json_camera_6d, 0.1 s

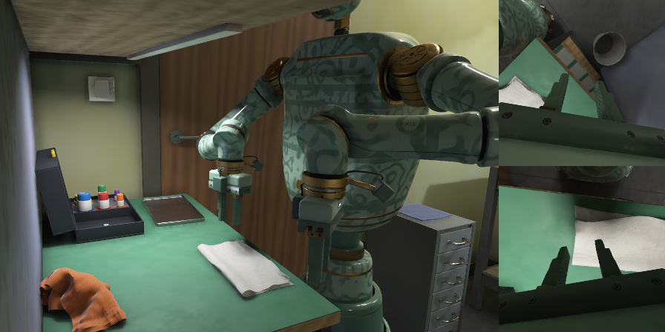R -53 135 996, -3 99 17, 73 14 -66, 40. L 110 160 608, -3 98 20, -39 17 -90, 40. Base. Camera 404, 3 -98 -19
{"right": {"position": [-0.053, 0.135, 0.996], "rotation": [0.678, -0.100, 0.729, 0.735, 0.136, -0.665], "gripper": 0.040}, "left": {"position": [0.110, 0.160, 0.608], "rotation": [0.918, 0.106, -0.382, -0.395, 0.167, -0.903], "gripper": 0.040}, "base": [0.000, 0.000, 0.000]}

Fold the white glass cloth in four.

{"right": {"position": [-0.057, 0.136, 0.995], "rotation": [0.790, -0.086, 0.607, 0.613, 0.140, -0.778], "gripper": 0.040}, "left": {"position": [0.110, 0.160, 0.608], "rotation": [0.918, 0.106, -0.383, -0.396, 0.167, -0.903], "gripper": 0.040}, "base": [0.000, 0.000, 0.000]}
